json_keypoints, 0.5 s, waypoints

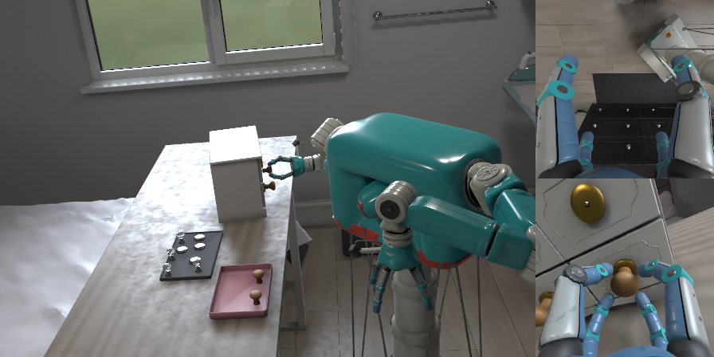R -124 -771 83, 82 -58 0, -20 -28 -94, 42, tips 0 -28 124, 28 0 123, 0 28 123, -28 0 123. L 378 254 252, 0 1 -100, 0 -100 -1, 126, tips 0 73 123, 73 0 123, 0 -73 123, -73 0 123. Base. Camera 1277 1009 1065, -56 -72 -41, -76 65 -11
{"right": {"points": [-222.0, -702.2, 82.8, -117.8, -762.6, 112.2, -130.1, -780.3, 53.7], "thumb": [0.0, -27.8, 123.6], "index": [28.0, 0.0, 122.8], "middle": [0.0, 28.0, 123.3], "ring": [-27.6, 0.0, 122.6]}, "left": {"points": [378.3, 253.2, 372.4, 378.2, 180.8, 252.0, 378.2, 326.9, 252.9], "thumb": [0.0, 72.7, 123.1], "index": [72.8, 0.0, 123.1], "middle": [0.0, -72.8, 123.1], "ring": [-72.8, 0.0, 123.1]}, "base": [0.0, 0.0, 0.000]}

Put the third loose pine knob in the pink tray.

{"right": {"points": [-221.6, -702.3, 81.7, -131.8, -783.0, 103.3, -115.8, -760.8, 61.0], "thumb": [0.0, -21.4, 123.5], "index": [23.2, 0.0, 123.7], "middle": [0.0, 22.7, 123.2], "ring": [-23.3, 0.0, 123.5]}, "left": {"points": [378.3, 253.4, 372.4, 378.2, 181.0, 252.1, 378.1, 327.1, 252.8]}, "base": [0.2, -0.1, 0.000]}
